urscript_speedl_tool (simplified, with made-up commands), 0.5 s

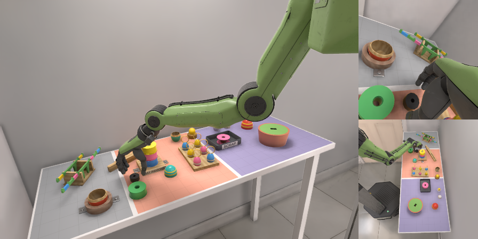R -185 454 660, 0 100 0, -97 0 22, 56, tips 15 11 124, 21 82 125, 4 82 125, -12 82 122. Base. Camera 498, -2 38 92, 100 6 0

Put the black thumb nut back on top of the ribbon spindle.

speedl(in_tool([-0.001, 0.000, 0.042, 0.00, 0.00, 0.00]), a=5)
rq_move(134)
set_thumb([0.000, 0.011, -0.001])
set_index([0.000, -0.007, -0.001])
set_middle([0.000, -0.005, -0.001])
set_ring([0.000, -0.003, 0.000])
set_base([0.000, 0.000, 0.000])
